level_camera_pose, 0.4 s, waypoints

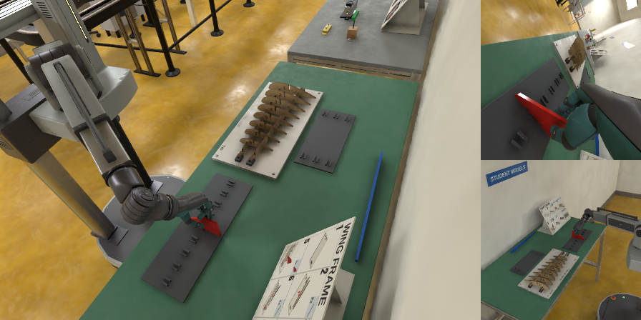R -196 745 451, 34 92 -19, 47 1 88, 17, tips 15 32 122, 24 63 123, 6 64 123, -8 31 78, -18 32 70. Base. Camera 794, -9 74 67, 99 12 0
R451686363534592481547501588017t500500500i500500500m500500500r500500500l500500500 B500500500

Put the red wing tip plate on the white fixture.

R451686363534592481547501588009t500504500i500494499m500495500l500500501
